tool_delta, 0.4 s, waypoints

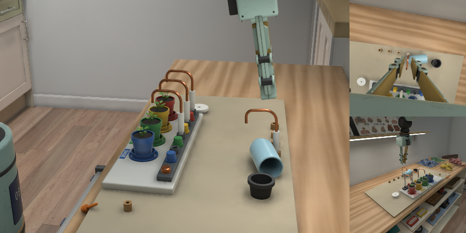R 205 366 1094, 17 99 -3, -17 0 -99, 26. Base. Camera 1412, 0 37 93, 100 1 0

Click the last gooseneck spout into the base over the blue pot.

R520501520500503500500 B500500500
